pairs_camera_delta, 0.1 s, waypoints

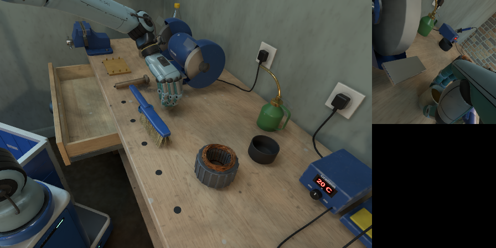R -66 -96 814, -9 81 57, 80 40 -45, 38, tips 18 28 148, 25 84 149, 4 83 149, -15 76 145, -33 78 130. Camera 1378, 9 -76 -64

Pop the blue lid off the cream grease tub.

position x=-1 y=+2 z=+2 rotation rx=+0.7 ry=+1.1 rz=-0.6 grip=-14 thumb thumb_x=+2 thumb_y=+49 thumb_z=-21 index index_x=-1 index_y=-32 index_z=-11 middle middle_x=+1 middle_y=-17 middle_z=-6 ring ring_x=+0 ring_y=+0 ring_z=+0 little little_x=+0 little_y=+0 little_z=+0
